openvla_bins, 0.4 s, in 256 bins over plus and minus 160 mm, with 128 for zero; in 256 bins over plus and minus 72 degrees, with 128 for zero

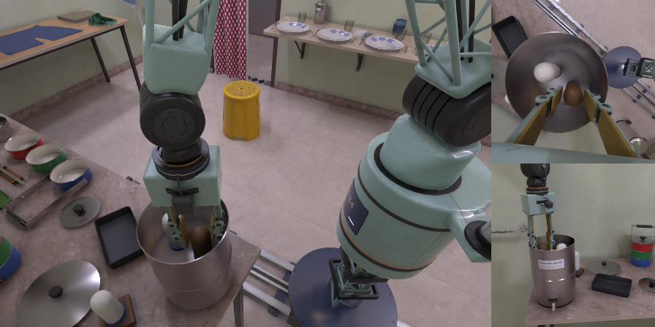R -104 167 611, 0 72 69, 100 -2 2, 57. Camera 799, 0 -72 -69

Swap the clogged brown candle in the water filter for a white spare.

128 128 128 128 128 128 11
